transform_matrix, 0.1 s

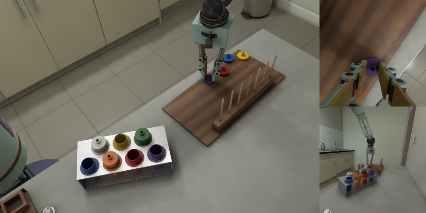R 801 -442 853, 0 0 -100, -34 94 0, 29. Base. Camera 174 -884 1633, 39 48 -79, 70 -71 -9
matrix: -0.940 -0.340 -0.001 0.801 -0.340 0.940 0.001 -0.442 0.001 0.001 -1.000 0.853; gripper: 0.029
base: 0.000 0.000 0.000

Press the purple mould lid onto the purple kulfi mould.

matrix: -0.940 -0.341 0.003 0.801 -0.341 0.940 -0.001 -0.443 -0.002 -0.002 -1.000 0.847
